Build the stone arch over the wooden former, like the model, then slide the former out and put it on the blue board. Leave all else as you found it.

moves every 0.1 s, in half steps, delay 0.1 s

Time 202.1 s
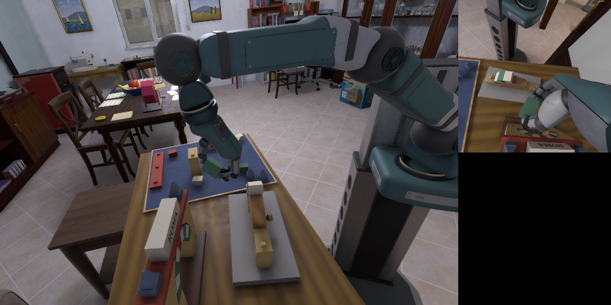C532 R483571353463587532581547465035t515521624i521571625m505571625e564523364

B496500497
B487500490
B480500485
B483500487
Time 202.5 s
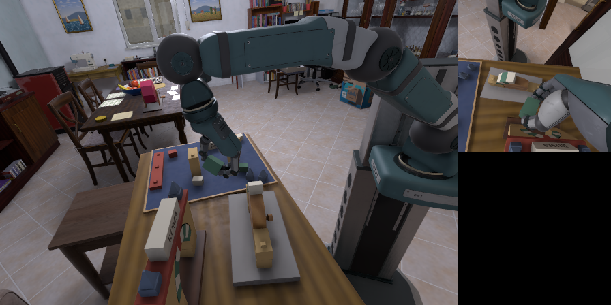C532 R484572358464587533580547463035t515521624i521571625m505571625e564523366

hold
hold
hold
Rm500494498
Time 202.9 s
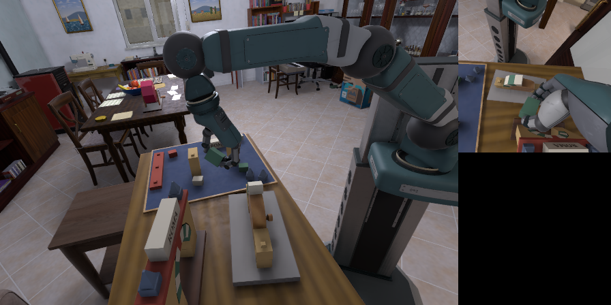C532 R484572364464587534579547462035t515521624i521571625m505571625e565523372

hold
hold
R509512489500494496500
R519526481500490488500
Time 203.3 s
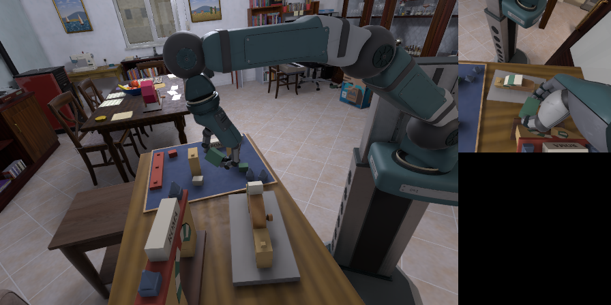C532 R485573363465588533581546463035t515521624i521571625m505571625e565523372

R527536472502484482500
R533546467501480479500
R540554464502478475500
R545558460501476472500
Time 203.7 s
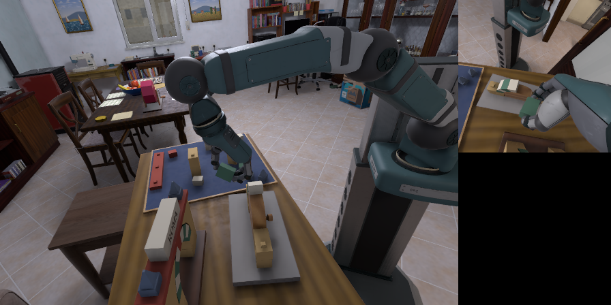C532 R491581357472591530590536474035t515521624i521571625m505571625e565524369

R545562460501476472500
R544564462501476472500
R542560465501476472500
R539560468500478474500
